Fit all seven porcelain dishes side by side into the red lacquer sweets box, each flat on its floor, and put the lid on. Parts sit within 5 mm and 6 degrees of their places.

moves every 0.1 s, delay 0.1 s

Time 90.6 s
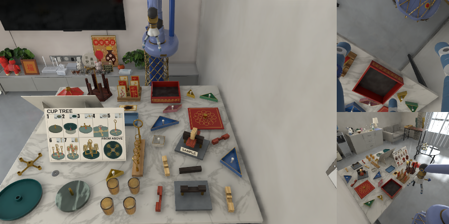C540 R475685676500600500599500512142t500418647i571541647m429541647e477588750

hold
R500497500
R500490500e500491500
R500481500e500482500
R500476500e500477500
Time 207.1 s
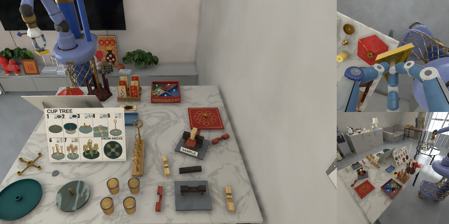C540 R281667625499600500507500600008t500486646i511507645m492505646e271576700

Rt499508496m509496495 B500508490
Rt499508496
Rt499508496
Rt499508496
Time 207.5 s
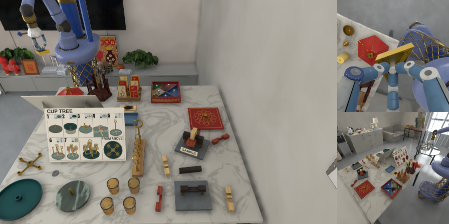C540 R282667625499600500509500600008t500486646i511507645m492505646e274576701

Rt499508496
Rt499508496
Rt499508496
Rt499508496
Rt499508496
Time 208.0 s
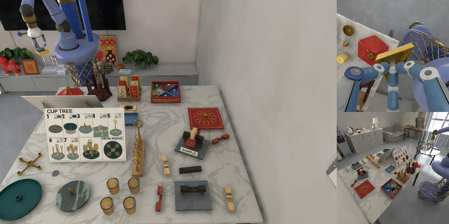C540 R282667625499600500509500600008t500486646i511507645m492505646e274576701

Rt499508496
Rt499508496
Rt499508496
Rt499508496 B500501500
Rt499508496 B500503500
Rt499508496 B501507500
Rt499508496 B501511500
Rt499508496 B502514499
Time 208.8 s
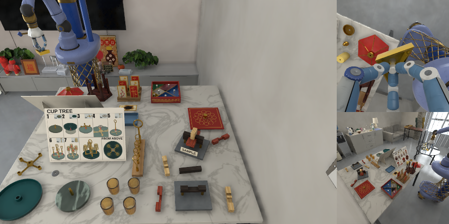C540 R283667625500600500509500600008t500486646i511507645m492505646e277576701

Rt499508496 B502518499
Rt499508496 B502522499
Rt499508496 B502525499
Rt499508496 B503528499
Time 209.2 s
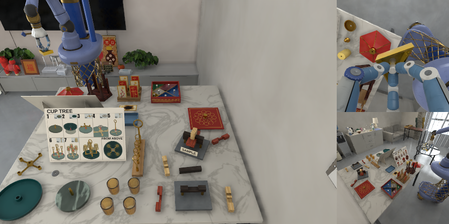C540 R290667625500600500509500600008t500486646i511507645m492505646e283576701

Rt499508496 B504532499
Rt499508496 B504535499
Rt499508496 B504539499
Rt499508496 B504541499
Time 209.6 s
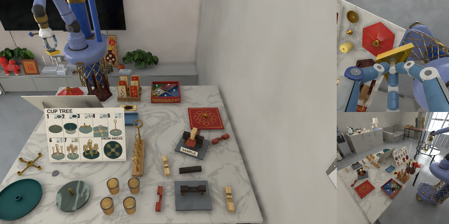C540 R305667624500600500510500600008t500486646i511507645m492505646e300576699

Rt499508496 B505544499
Rt499508496 B505547499
Rt499508496 B505550498
Rt499508496 B505551498
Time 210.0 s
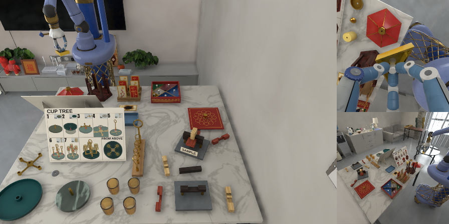C540 R324667622499600500510500600008t500486646i511507645m492505646e319576698

Rt499508496 B506554498
Rt499508496 B506555499
Rt499508496 B506558499
Rt499508496 B506559498
